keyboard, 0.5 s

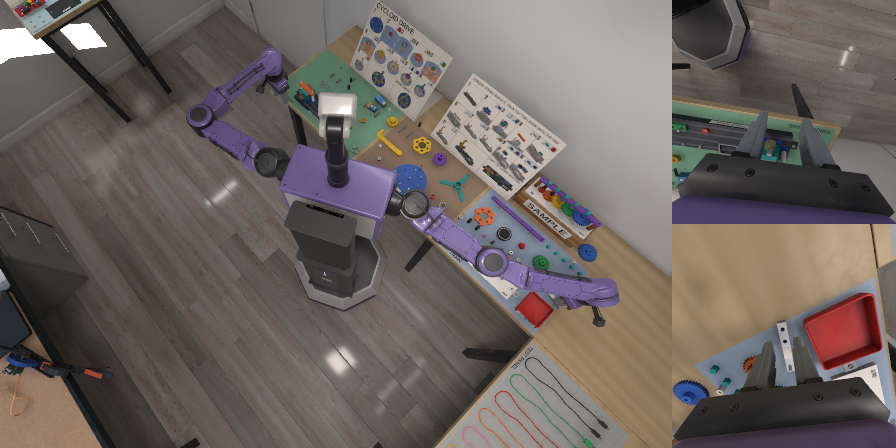R 761 1321 139, 0 100 0, -90 0 -44, 27. L -276 1252 976, 0 100 -1, -67 1 74, 45. Base. Camera 1374, -3 95 31, 100 4 0

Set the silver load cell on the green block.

R> a2 f16 w1 L> d15 r7 w14 x4
